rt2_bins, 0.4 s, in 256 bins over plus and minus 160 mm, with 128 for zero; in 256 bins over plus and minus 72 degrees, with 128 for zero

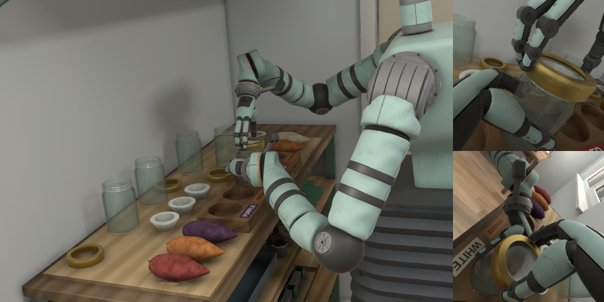R 439 -3 145, 0 -1 -100, 3 100 -1, 71, tips 11 -2 105, 18 82 105, 3 82 105. L 440 4 75, 0 -91 -41, -100 0 0, 71, tips 12 2 105, 18 -82 106, 3 -80 105. Base. Camera -17 1247 539, 37 -88 -30, -93 -36 -9

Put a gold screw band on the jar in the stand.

0 128 128 128 128 128 43 76 129 127 129 128 128 128 128 128 128 128 128 128 128 128 128 77 128 128 128 128 128 128 128 128 128 128 128 128
